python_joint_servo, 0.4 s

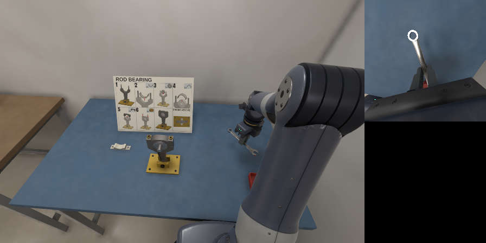R joints 14 32 90 0 58 -46, 482 -100 114, -1 1 -100, 54 -84 -1, 13. Torso joints 515. Base. Head 2 45. Camera 22 157 693, 70 3 -71, 4 -100 0
arm.servo_j([0.236, 0.564, 1.575, 0.004, 1.017, -0.806])
arm.gripper.move(0.013)
torso.move(0.515)
base.move(0.000, 0.000, 0.000)
head.move(0.041, 0.790)

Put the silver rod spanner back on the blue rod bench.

arm.servo_j([0.338, 0.714, 1.496, -0.001, 0.944, -1.534])
arm.gripper.move(0.000)
